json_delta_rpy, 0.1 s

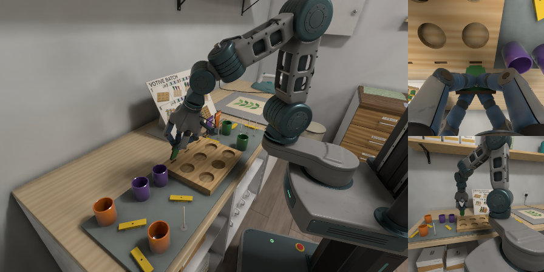R 559 29 135, 32 -12 -94, 86 44 24, 9, tips 0 -13 157, 14 0 157, 0 14 157, -15 0 157. Camera 357 580 520, 17 -84 -52, -97 -23 5

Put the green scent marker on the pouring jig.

{"arm": {"position": {"x": -0.3, "y": 0.2, "z": -3.7}, "rotation": {"roll": 0.1, "pitch": -0.2, "yaw": 0.0}, "grip": 0.00}}
